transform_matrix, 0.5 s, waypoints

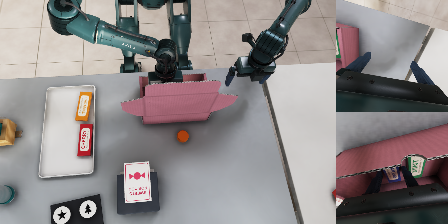R 524 -4 803, 33 -1 -94, 1 100 -1, 54. L 502 272 872, 0 0 -100, 0 100 0, 110. Base. Camera 907 -75 1635, -38 9 -92, 10 99 5
right matrix: -0.943 0.012 0.333 0.524 0.009 1.000 -0.013 -0.004 -0.333 -0.010 -0.943 0.803; gripper: 0.054
left matrix: -1.000 0.000 0.000 0.502 0.000 1.000 0.000 0.272 0.000 0.000 -1.000 0.872; gripper: 0.110
base: 0.000 0.000 0.000

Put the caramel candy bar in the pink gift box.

right matrix: -0.942 0.028 0.334 0.522 0.023 1.000 -0.018 -0.039 -0.334 -0.009 -0.942 0.893
left matrix: -1.000 0.000 0.000 0.501 0.000 1.000 0.000 0.272 0.000 0.000 -1.000 0.872
